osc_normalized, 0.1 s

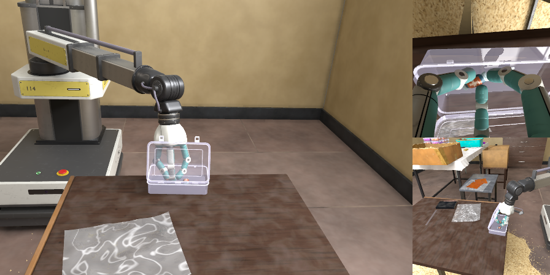R 695 498 22, 26 7 -96, 52 83 20, 18, tips 0 -17 146, 14 9 145, -15 9 146. Camera 1548 472 529, -90 12 -41, 11 99 5

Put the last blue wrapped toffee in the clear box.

[0.000, 0.000, 0.000, 0.000, 0.000, 0.000, 0.72, 0.000, -0.007, -0.001, 0.006, 0.006, 0.001, -0.004, 0.006, 0.001]
